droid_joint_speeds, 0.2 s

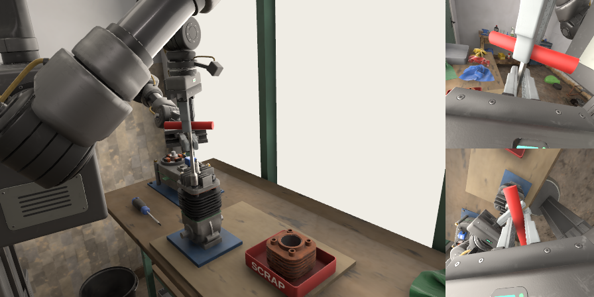R joints 130 4 -95 118 -68 34 70, 360 -8 369, 0 0 -100, -65 -76 0, 19. L joints 84 40 -112 127 12 17 -110, 358 -18 322, -23 -97 0, -97 23 0, 10. Torso joints 821. Base. Camera 98 -724 565, 41 85 -32, 89 -46 -6

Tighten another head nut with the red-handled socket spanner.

[0.00, 0.00, 0.00, 0.00, 0.00, 0.00, 0.00, 1.00, 0.00, 0.00, 0.00, 0.01, 0.00, -0.01, -0.01, 0.94, 0.000, 0.000, 0.000, 0.00]
